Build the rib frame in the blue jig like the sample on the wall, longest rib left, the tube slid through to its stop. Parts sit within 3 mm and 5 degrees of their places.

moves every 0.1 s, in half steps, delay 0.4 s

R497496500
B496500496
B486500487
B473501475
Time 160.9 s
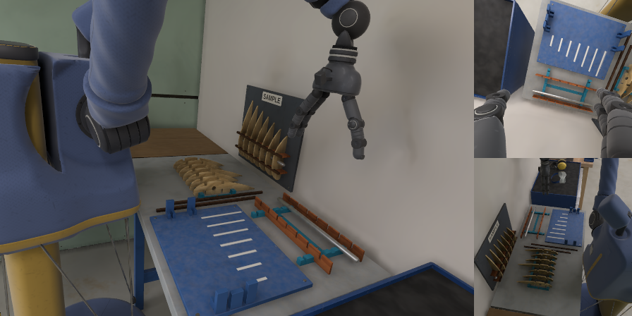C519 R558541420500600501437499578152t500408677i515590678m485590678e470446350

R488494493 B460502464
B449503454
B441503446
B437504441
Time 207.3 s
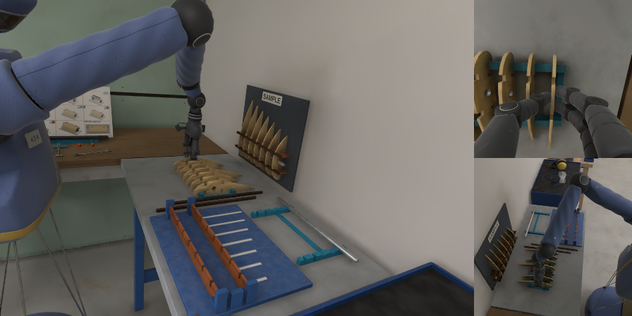C519 R459612562497600504454495589002t500487677i515511679m485511678e465481455

R500438497
R500424493
R502428474
R507442450
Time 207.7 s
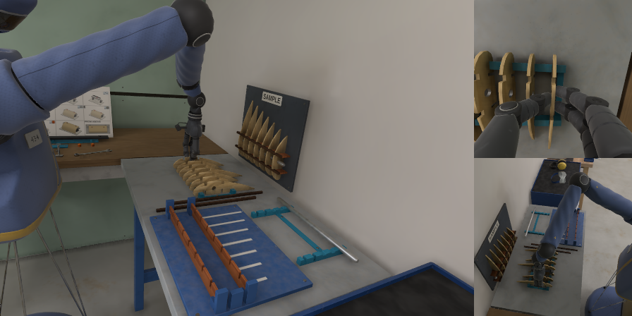C519 R459611562497600504454495589000t500488676i515511678m485511678e465480455

R512466427e511470434
R515484412
R515494399
R517498393e526490405
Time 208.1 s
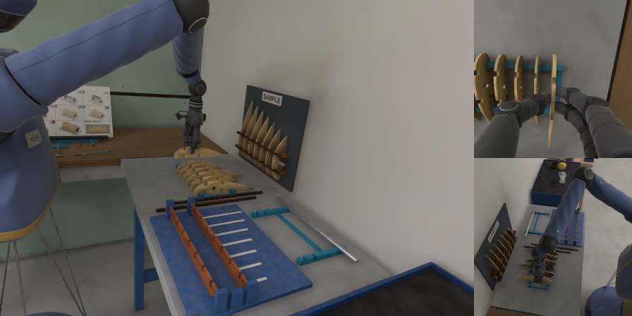C519 R460598559498600504454495589000t500488676i515510678m485511678e462472450

R518498389e520488403
R518496389e518492401
R519498387e515494399
R518498389e512496400
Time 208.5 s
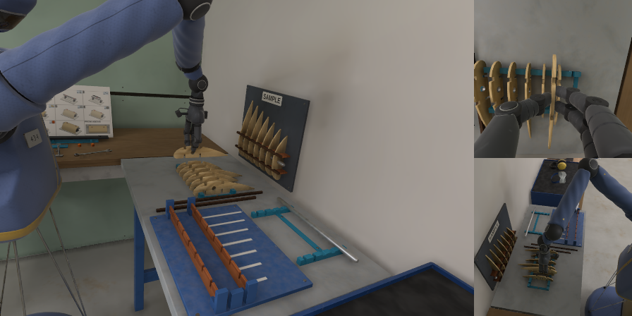C519 R463593542498600505454495589000t500488676i515510678m485511678e466467433

R518498389e508496399
R518496389e503498398
R518498389e499502397
R518498389e496504395
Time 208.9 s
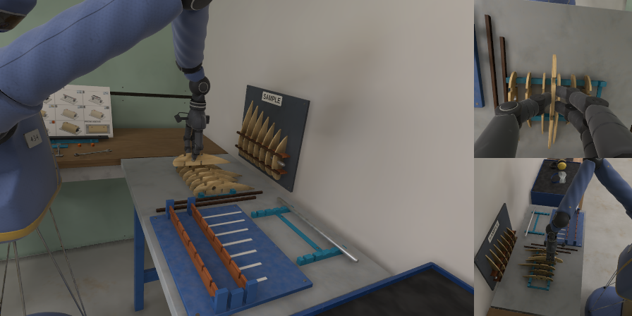C519 R467593518497600505454494589000t500488676i515510678m485511678e470464411

R519498390e491504394
R518496391e488506394
R516498390e483510395
R516496390e480510393
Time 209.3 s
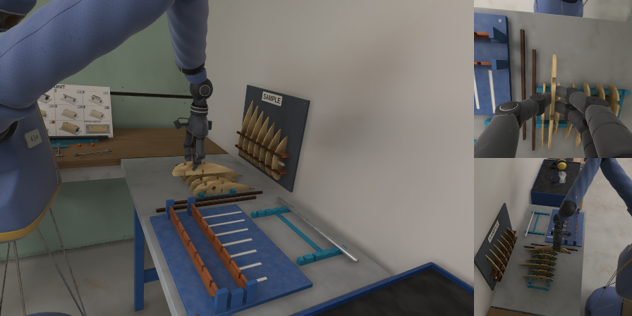C519 R471593495497600505454494589000t500488676i515510678m485511678e470463388

R518498389e477514393
R518496389e473516395
R516498390e467520396
R516496390e467528396
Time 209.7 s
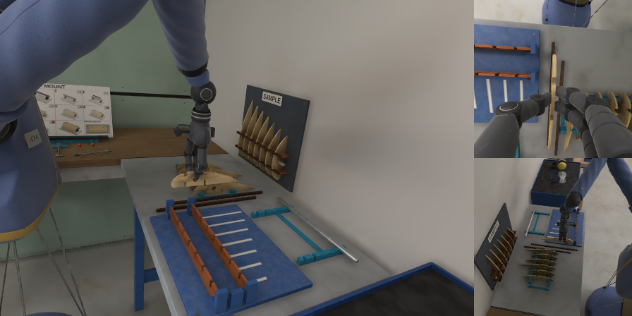C519 R476593471497600505454494589000t500488676i515510678m485511678e467464365

R516496397e480554396
R515498409e484558404
R512512427e487546431
R508522449e490530456
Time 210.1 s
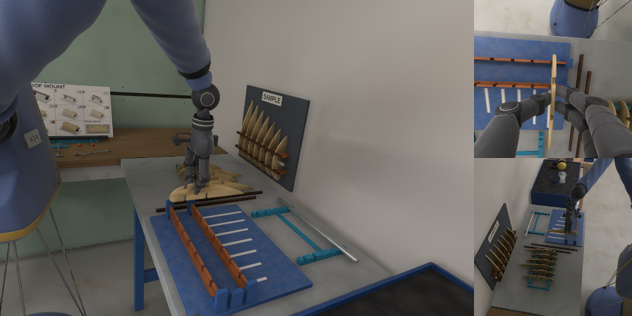C519 R480593447497600505455494589000t500488676i515510678m485511678e461467342

R503526472e501522478
R500524490e506518492
R498514499e505510496
hold
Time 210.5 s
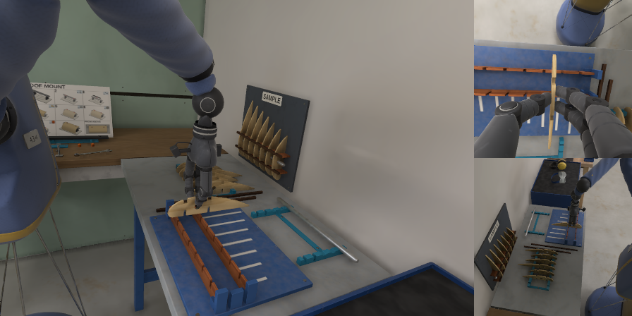C519 R483594428497600505454494589000t500488676i515510678m485511678e456477322

hold
hold
hold
hold
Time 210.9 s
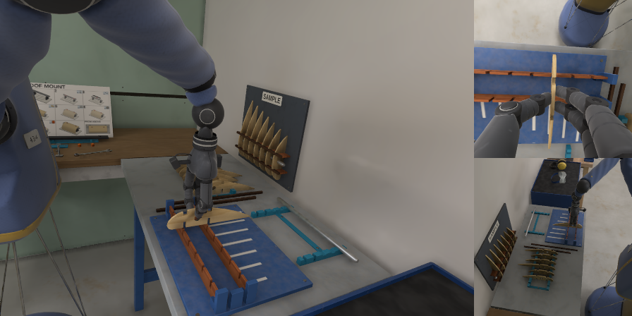C519 R484599424497600504455495589000t500488676i515510678m485511678e457480320

hold
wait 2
R496496505
hold
hold
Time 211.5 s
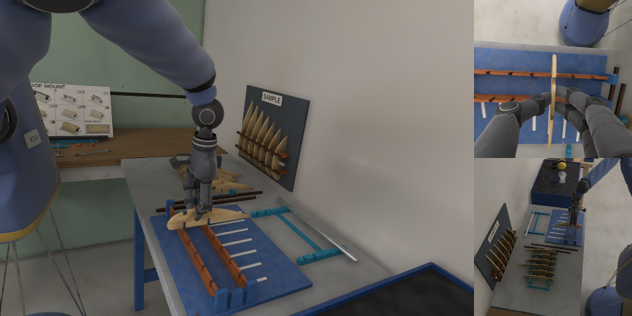C519 R484599424497600504455495589000t500488676i515510678m485511678e457480320

hold
R497500500498500499500
R497502500498502496500
R498504503
R498506503498500499500
R497510500
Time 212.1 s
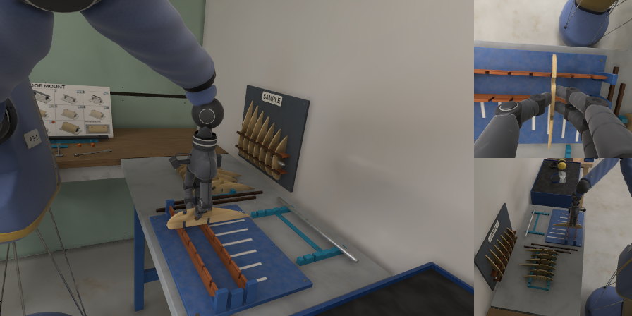C519 R484599424497600504455495589000t500488676i515510678m485511678e457480320

R497516500
R497518500
R497518500
R497518500
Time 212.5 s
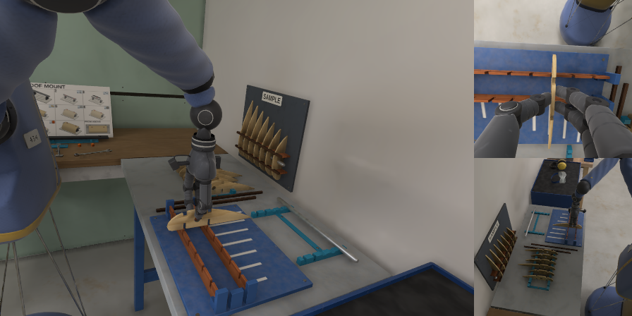C519 R484600424499600503455497589000t500488676i515510678m485511678e458480321

R498516503e513528492
R498516503e516536489
R497518500e516538489
R497516500
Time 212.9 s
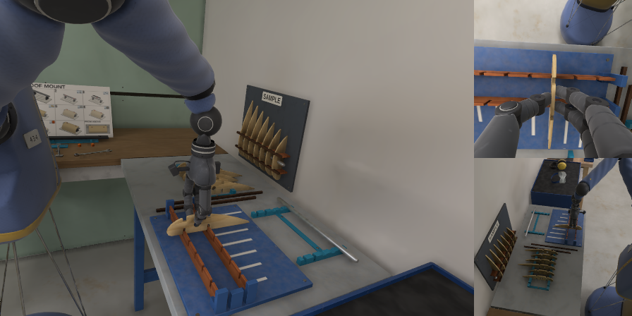C519 R484604424498600503455497589000t500488676i515510678m485511678e459482322

R497510500
hold
hold
R498498503
